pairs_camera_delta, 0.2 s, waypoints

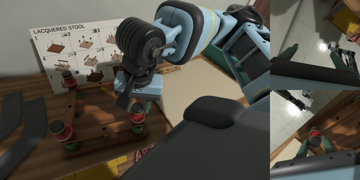R 8 55 376, 0 69 73, -99 -9 8, 44. L -536 424 32, 0 68 73, 78 -46 43, 110. Base. Head -39 47. Camera 469, 0 -68 -73

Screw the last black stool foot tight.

R: position x=+0 y=+0 z=+0 rotation rx=+0.5 ry=-19.1 rz=-20.4 | L: position x=+0 y=+0 z=+0 | base forward=+0 left=+0 turn_left=+0.0 | head pan=+0.1 tilt=+0.0
